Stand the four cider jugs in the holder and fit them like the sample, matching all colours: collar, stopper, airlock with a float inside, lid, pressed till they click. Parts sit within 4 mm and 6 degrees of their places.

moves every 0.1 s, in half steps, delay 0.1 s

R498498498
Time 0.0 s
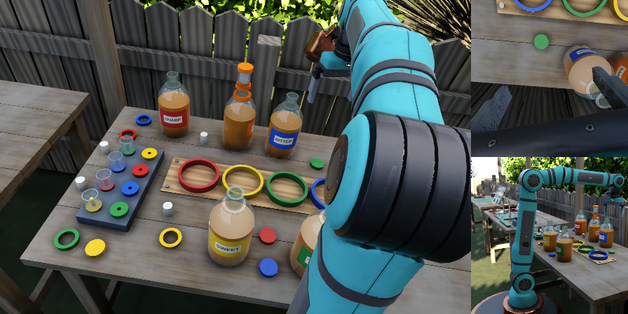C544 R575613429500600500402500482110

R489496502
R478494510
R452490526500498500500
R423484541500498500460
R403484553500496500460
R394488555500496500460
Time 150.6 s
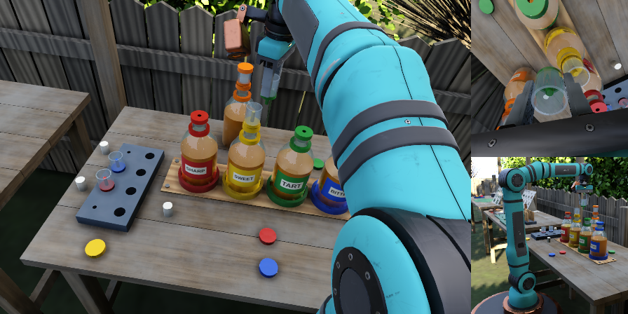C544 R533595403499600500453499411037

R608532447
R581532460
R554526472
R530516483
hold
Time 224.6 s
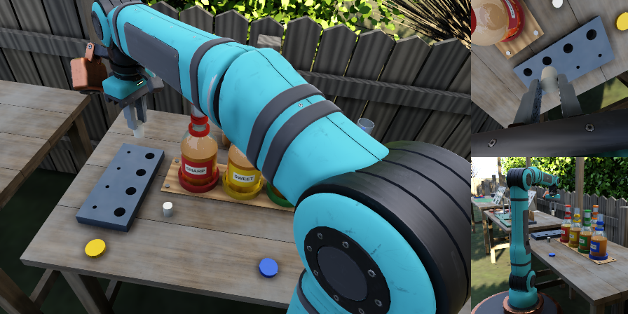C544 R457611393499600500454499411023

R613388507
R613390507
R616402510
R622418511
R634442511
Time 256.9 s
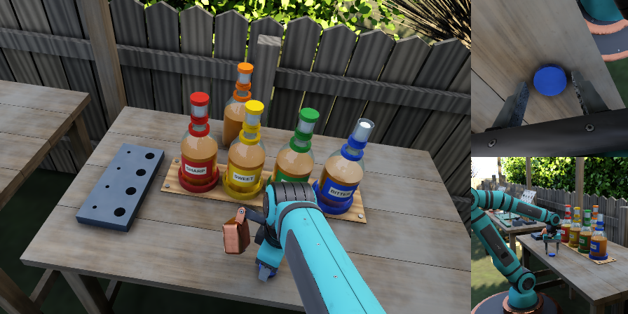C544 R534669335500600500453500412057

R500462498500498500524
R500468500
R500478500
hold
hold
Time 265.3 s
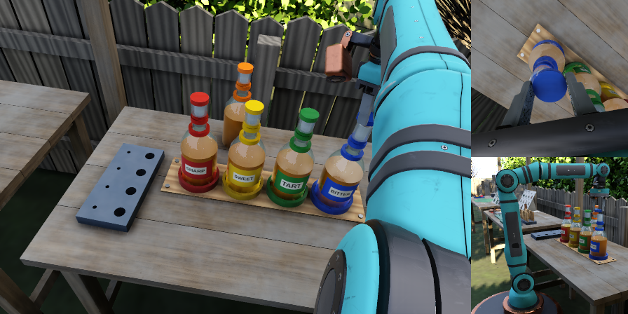C544 R584597388509599489426499433043

R507504507
hold
R500498498
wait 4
R497496495
hold
hold
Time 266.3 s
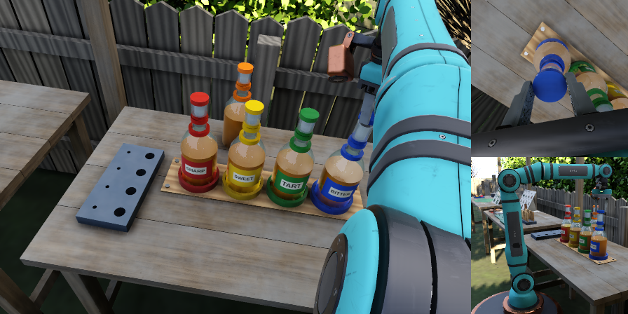C544 R585598389509599489426500433043

hold
hold
R498506498
R498514498
R498518498
R500516498
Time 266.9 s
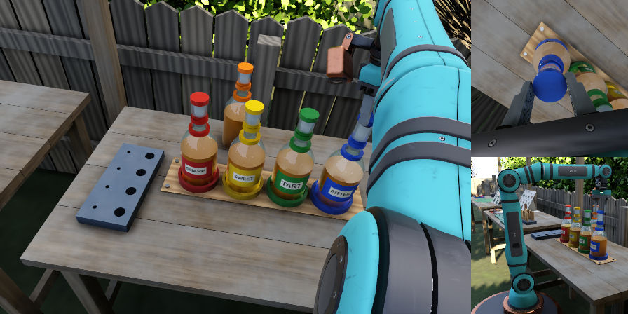C544 R584600389509599489426500433043

R500512498
R500510498
hold
R498502498
hold
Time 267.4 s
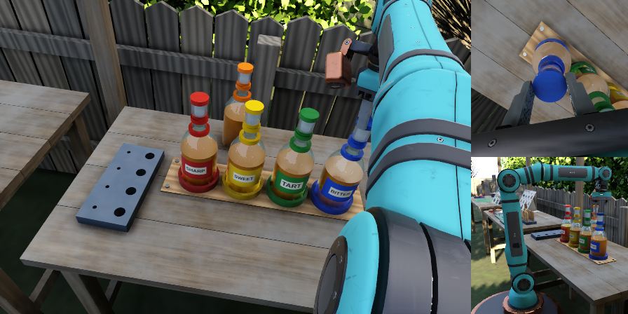C544 R584602389509599489426500433043

hold
R498506498
R498514498
R500522498
R500526500
R500528500
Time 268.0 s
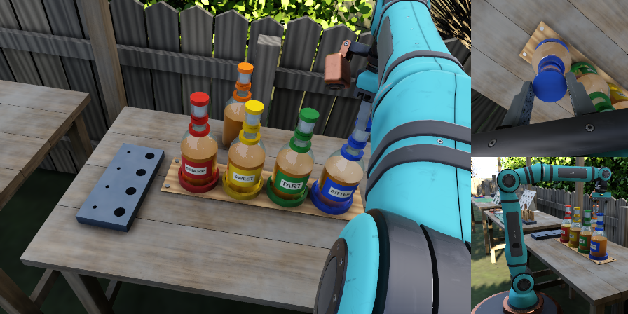C544 R584602389510599490426500433043

hold
hold
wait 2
R500510498
R498496498
R499494496
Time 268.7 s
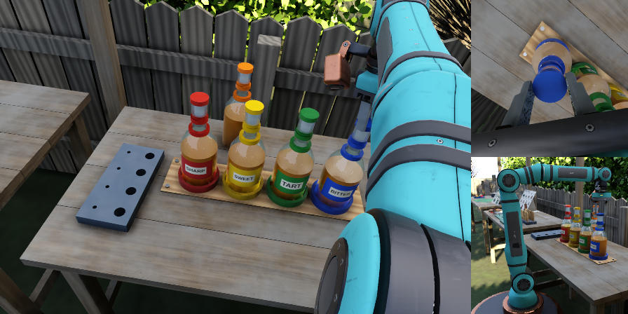C544 R584603389510599490426500433043

hold
R499494496
hold
hold
R498494498500500500513
hold
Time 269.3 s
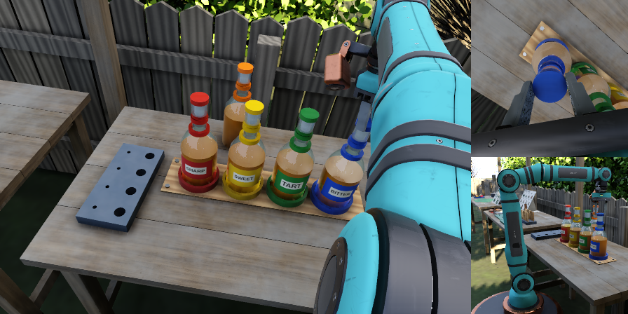C544 R584603389509599490426500433043

hold
hold
R498492498
R499482496
R496462489502500502500
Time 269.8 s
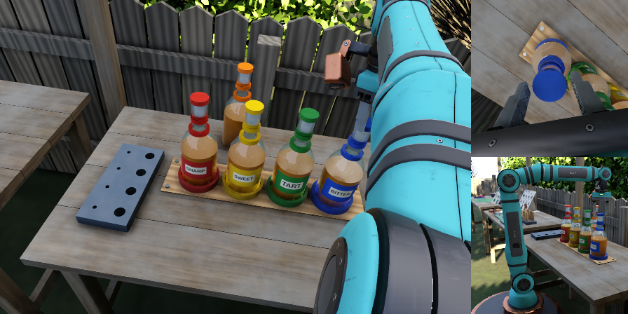C544 R584602389509599490426500433056

R492442480504500503500
R484424464507500505500
R477410447509500508500
R472406434510500510540
R471412429512500512540
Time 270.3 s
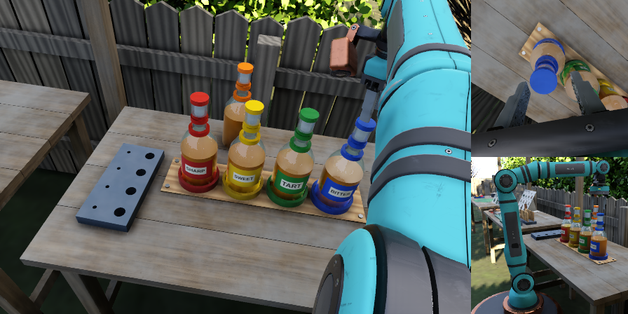C544 R582590384506600493426500433056

R473428436512500510540
R479446449509500508529
R486466467505500505500
R492480480
hold
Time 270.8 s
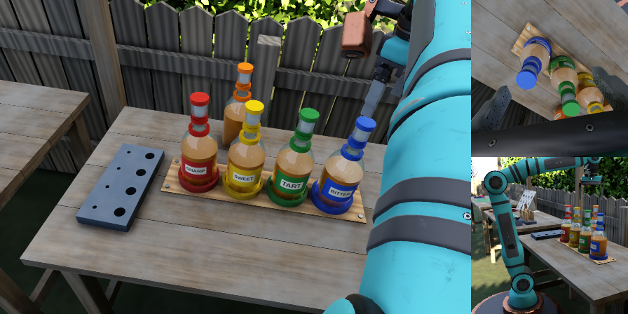C544 R578578374501600500426500432110

hold
hold
R500498498
hold
hold
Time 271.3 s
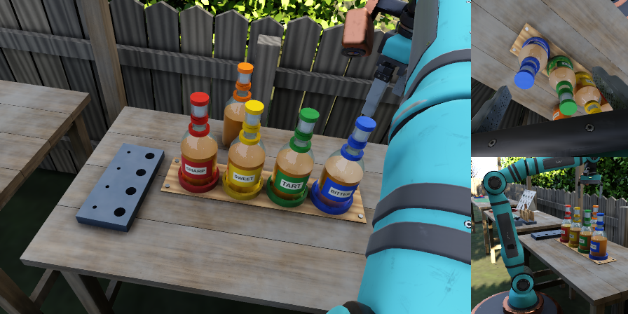C544 R577577373500600500426500433110

hold
hold
hold
hold
hold
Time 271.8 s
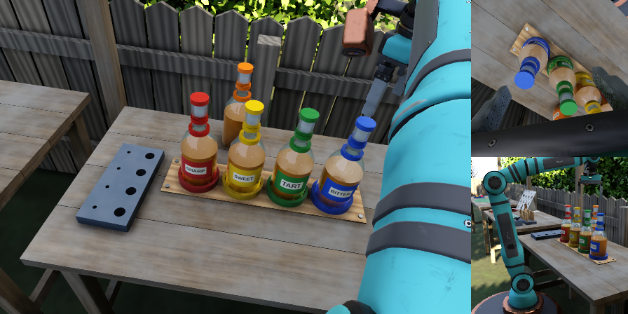C544 R577577373500600499426500433110

done
